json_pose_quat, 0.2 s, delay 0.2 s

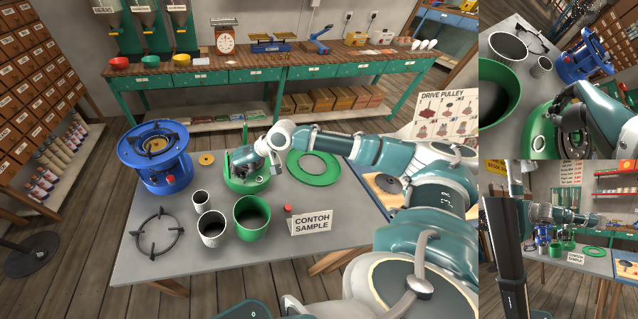R 488 -204 120, 10 -5 -99, 45 89 0, 13, tips 16 33 124, 23 63 126, 6 58 124, -10 43 56, -22 42 51. Base. Head -23 48. Camera 125 -36 642, 62 -26 -74, -39 -92 0
{"arm": {"position": [0.488, -0.204, 0.120], "rotation": [0.055, 0.231, 0.971, -0.011], "gripper": 0.013, "thumb": [0.016, 0.033, 0.124], "index": [0.023, 0.063, 0.126], "middle": [0.006, 0.058, 0.124], "ring": [-0.010, 0.043, 0.056], "little": [-0.022, 0.042, 0.051]}, "base": [0.000, 0.000, 0.000], "head": [-0.400, 0.837]}

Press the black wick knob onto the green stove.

{"arm": {"position": [0.492, -0.211, 0.105], "rotation": [0.055, 0.236, 0.970, -0.004], "gripper": 0.000, "thumb": [0.018, 0.048, 0.119], "index": [0.021, 0.050, 0.122], "middle": [0.006, 0.055, 0.122], "ring": [-0.011, 0.043, 0.056]}}
